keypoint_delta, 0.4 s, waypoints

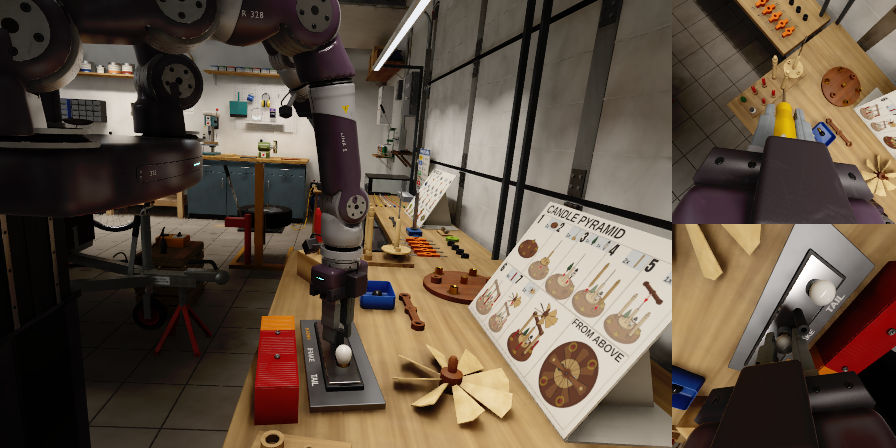R 19 330 635, 0 100 -1, -65 -1 -76, 23. L -19 4 1087, 47 78 41, 65 0 -76, 27. Base. Camera 386, 1 22 98, 100 -5 0

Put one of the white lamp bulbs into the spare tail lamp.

R502501500507500474488501531 L500500500483500521518500480 B500500500
